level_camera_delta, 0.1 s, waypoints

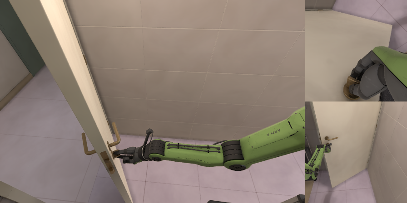R -177 711 347, -100 5 3, 6 98 19, 2, tips 16 38 124, 24 57 125, 7 54 125, -10 40 64. Camera 1686, -1 72 69, 100 2 0

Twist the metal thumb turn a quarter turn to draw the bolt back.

R500500500502499501498t505539477i495480490m498482489r500500498
